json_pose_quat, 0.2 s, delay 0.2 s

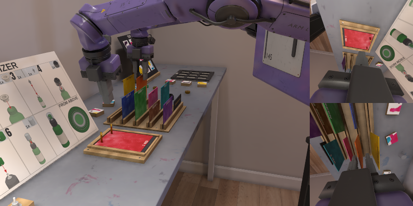R 479 -407 996, 0 0 -100, 91 -42 0, 26. L 594 -35 1028, -13 -27 -96, 91 -42 0, 0. Base. Camera 553 752 1273, -11 -94 -32, -99 11 -1
{"right": {"position": [0.479, -0.407, 0.996], "rotation": [0.003, 0.844, 0.537, 0.000], "gripper": 0.026}, "left": {"position": [0.594, -0.035, 1.028], "rotation": [0.079, 0.834, 0.531, -0.127], "gripper": 0.000}, "base": [0.000, 0.000, 0.000]}

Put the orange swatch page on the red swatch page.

{"right": {"position": [0.478, -0.406, 0.996], "rotation": [0.002, 0.843, 0.537, 0.000], "gripper": 0.000}, "base": [0.000, 0.000, -0.001]}
